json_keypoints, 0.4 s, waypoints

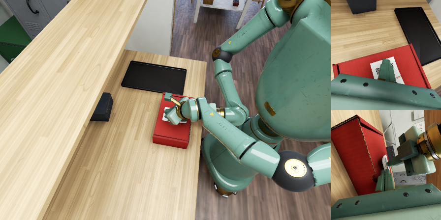R 436 -107 88, 91 -36 -20, 18 -9 98, 0. L 514 -143 91, 31 -53 -79, -83 -56 6, 0. Base. Camera 654 223 731, -18 -50 -85, -96 28 4
{"right": {"points": [326.9, -63.6, 112.8, 434.3, -105.7, 78.4, 438.0, -107.6, 98.2]}, "left": {"points": [476.9, -79.2, 186.1, 505.4, -148.4, 91.7, 521.9, -137.1, 90.6]}, "base": [0.0, 0.0, 0.000]}

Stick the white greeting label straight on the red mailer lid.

{"right": {"points": [309.9, -57.5, 122.1, 415.9, -98.8, 79.5, 422.5, -102.5, 115.9]}, "left": {"points": [476.7, -79.4, 182.3, 504.7, -148.0, 87.3, 521.2, -136.8, 86.2]}}
